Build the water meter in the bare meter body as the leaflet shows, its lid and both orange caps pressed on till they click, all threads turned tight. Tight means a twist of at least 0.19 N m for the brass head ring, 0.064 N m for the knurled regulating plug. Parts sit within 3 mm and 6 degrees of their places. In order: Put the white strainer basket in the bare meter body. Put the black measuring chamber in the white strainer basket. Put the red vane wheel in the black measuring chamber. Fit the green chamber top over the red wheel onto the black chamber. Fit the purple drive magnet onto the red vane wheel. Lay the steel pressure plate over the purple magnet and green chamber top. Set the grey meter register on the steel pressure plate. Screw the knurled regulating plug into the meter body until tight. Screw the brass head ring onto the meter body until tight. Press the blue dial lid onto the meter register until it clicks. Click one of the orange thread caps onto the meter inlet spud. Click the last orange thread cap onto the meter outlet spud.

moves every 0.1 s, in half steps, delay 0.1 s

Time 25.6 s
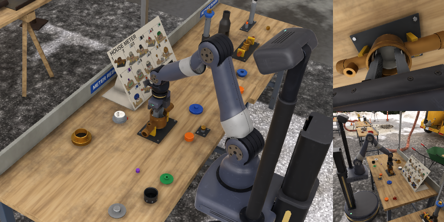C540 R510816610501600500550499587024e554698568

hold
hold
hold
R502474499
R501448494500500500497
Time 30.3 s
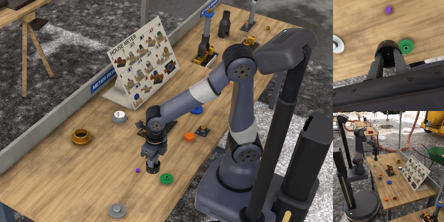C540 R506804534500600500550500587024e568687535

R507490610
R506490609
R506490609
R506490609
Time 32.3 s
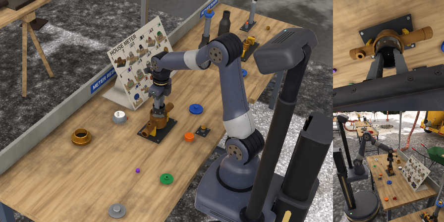C540 R510801611500600500550500587025e561694563

R502532499
R502534499
R502526499
R500518500
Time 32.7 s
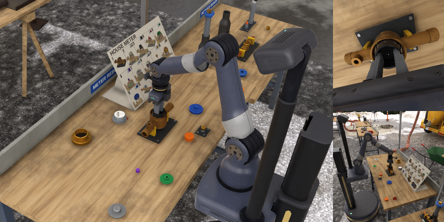C540 R510808610501600500550499587025e558695565

R500524500
R503532500
R503526500
R502518499
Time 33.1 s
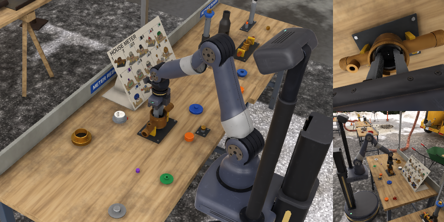C540 R510814611501600500550499587025e556697567

hold
hold
hold
R501500502500500500496
hold
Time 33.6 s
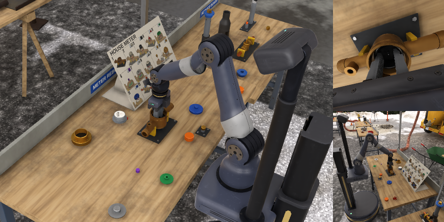C540 R510815610501600500550499587025e555698568

R502500499500500500496
R502500499500500500496
R502500499500500500496
hold
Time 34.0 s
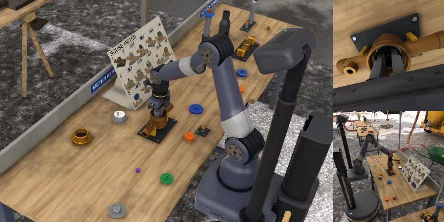C540 R510816610501600500550499587015e555698568

hold
R501474502
R504448505
R520430518
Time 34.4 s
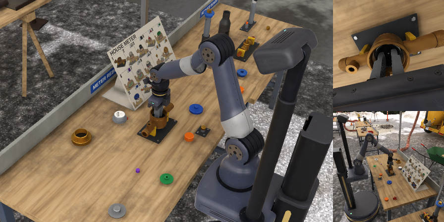C540 R510812611501600500550499587015e555697568

R538428536500500500513
R556442555
R567462566
R573474577
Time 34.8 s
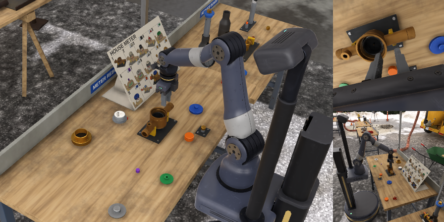C540 R519799620501600500550500587028e564693565

R575480578
R575484579
R575490576
R573496577
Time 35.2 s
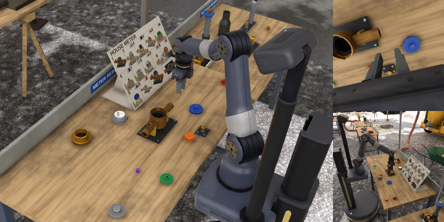C540 R535795637500600500550500587028e569694571

R573500577
R573506577
R574510574
R572514575
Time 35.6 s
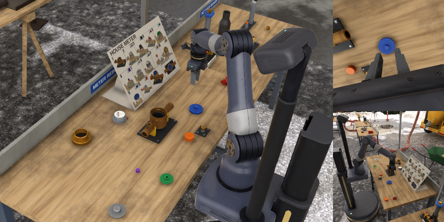C540 R552795655500600499550500587028e574698581

R572516575
R575518576
R572516575
R573516577
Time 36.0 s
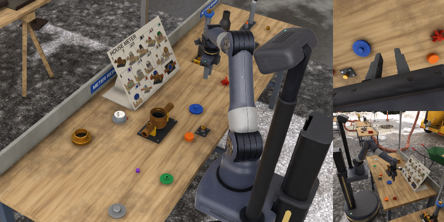C540 R568799672500600499550500587028e579705593

R572516575
R574516574
R570516572
R568522571
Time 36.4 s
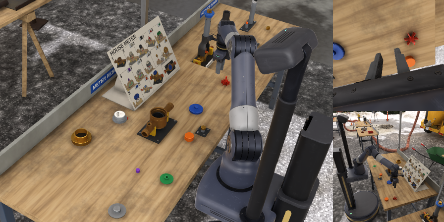C540 R584803689500600499550500587028e586718606

R562530563
R536538538
R512540511
R500526500
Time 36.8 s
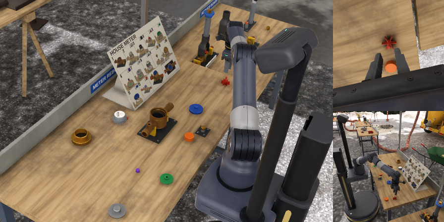C540 R594811700500600499550501587028e591733617

hold
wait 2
R500498497
R500500497
R502512499502498499500
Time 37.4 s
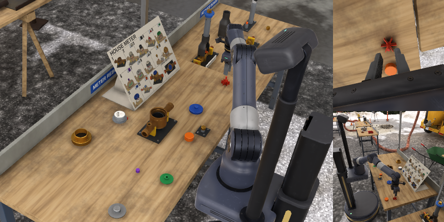C540 R594813700500600500550500587028e591734617

R502524499
R500532497
R500532497
R502530499
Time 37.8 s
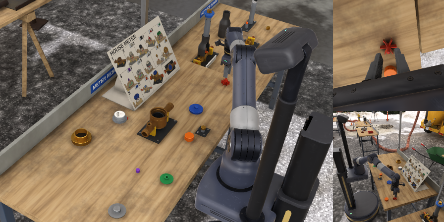C540 R595818700501600500549499587028e591736618

R502524499
R500514497
hold
hold
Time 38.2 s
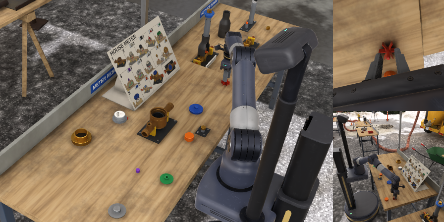C540 R595823700501600500549499587028e592738619

R499496498500500500496
hold
R499498498500500500496
R500498497500500500496
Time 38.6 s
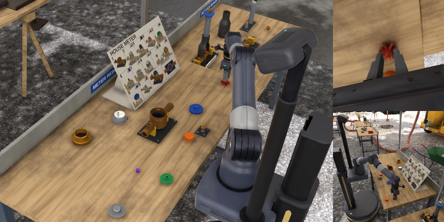C540 R595823700501600500549499587024e591738619

R500498497500500500496
R502498499501500502496
R502498499501500502496
R500498497500500500496
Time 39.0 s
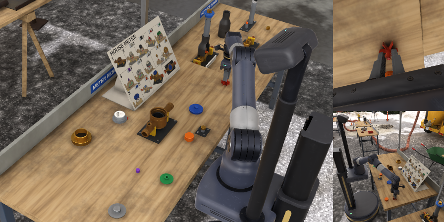C540 R595823700500600500549499587016e592738619

R499498498500500500496
R499498498500500500497
R500498497500500500497
hold
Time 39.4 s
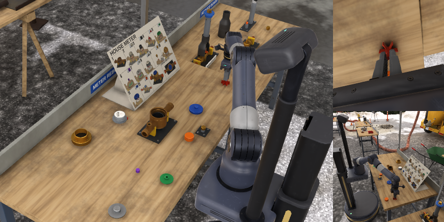C540 R595823700500600500549500587008e592738619

R499500498500500500497
hold
hold
hold
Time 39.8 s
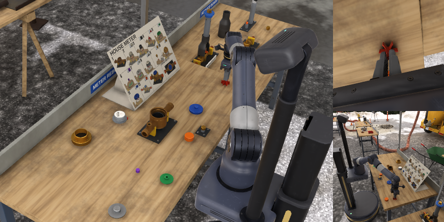C540 R595823700500600500549500587006e592738619

R500476497
R499448496
R492420491
R482410481
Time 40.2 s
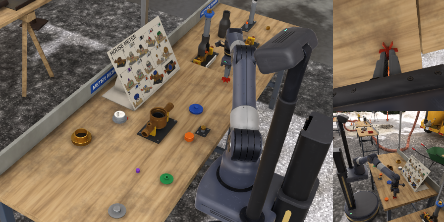C540 R594816699500600500549500587006e592735618

R460430455
R440460433
R427478423
R425486421
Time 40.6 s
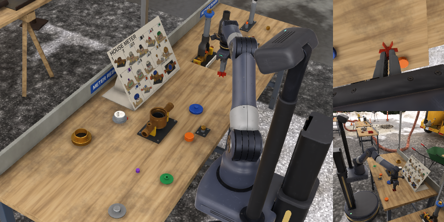C540 R584803689500600501549499587006e587721609

R426488419
R426488419
R427490420
R427490420
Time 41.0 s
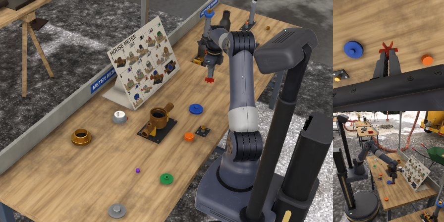C540 R568801671501600501549499587006e580708596

R428490422
R425488422
R424488420
R427490420
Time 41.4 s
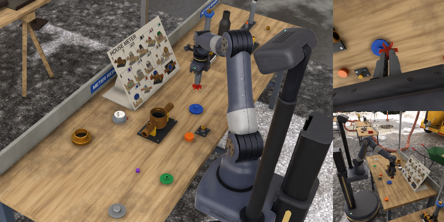C540 R552799654501600501549499587006e574700584

R427490420
R428490422
R428490422
R428490422
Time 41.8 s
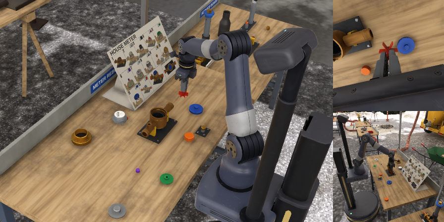C540 R535797637501600501549499587006e570695573

R425488421
R425488421
R427490420
R433494428
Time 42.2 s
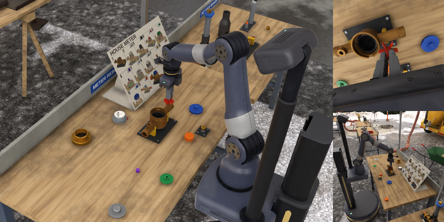C540 R519794619501600501549499587006e566692564

R455510451
R477526475
R494522492
hold
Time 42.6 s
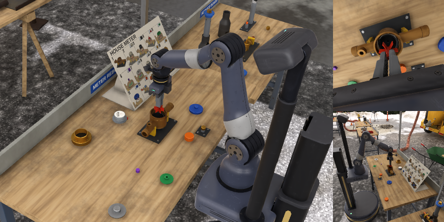C540 R510798610501600501549499587006e562692561

hold
hold
R501518502500500503500
R500536503
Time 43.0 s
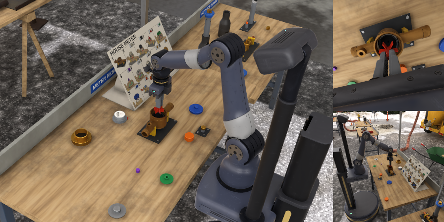C540 R510798610500600501549499587006e562693561

R500546503
R500548500
R502536499
R502522499
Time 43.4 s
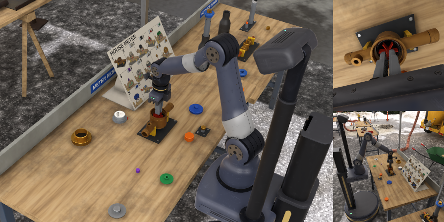C540 R510808611500600500549500587006e558695565

R503516500
R501514502
hold
hold
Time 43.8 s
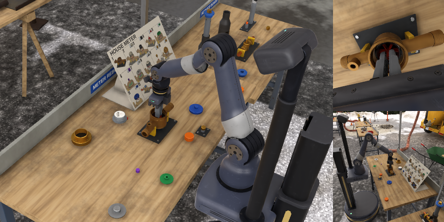C540 R510812611500600500549500587006e557696567

R502502499500500500512
hold
R500502500
hold
hold
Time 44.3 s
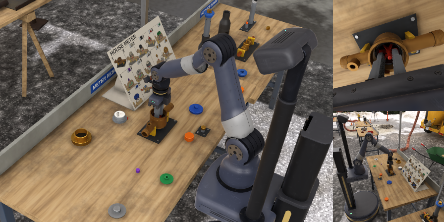C540 R510812611500600500549500587018e556697567

hold
R502476499
R504456492
R507456461
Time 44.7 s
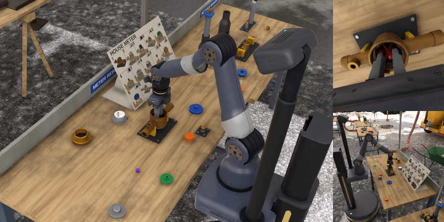C540 R510810611500600500549500587018e557696566

R510468430500500500519
R512484410
R513498402
R513508399
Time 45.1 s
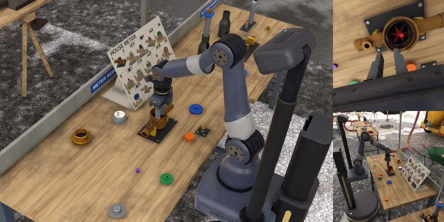C540 R512803598500600501549499587028e564691556

R513512399
R513514402
R513518399497500500500
R511520400
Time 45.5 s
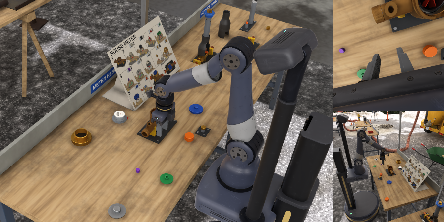C540 R515806575500600501549499587037e569688546

R511520400
R513520399
R513520402
R512526410
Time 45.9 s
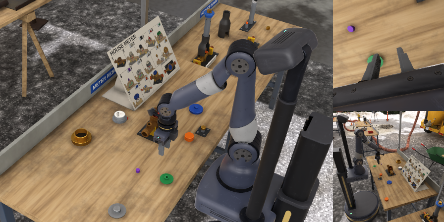C540 R517810553500600501549499587037e571687540

R509534423
R505542452
R502542483
R500526500
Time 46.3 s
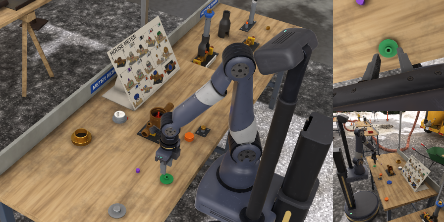C540 R519817537500600501549499587037e566688536

hold
R501500502
hold
R503502500
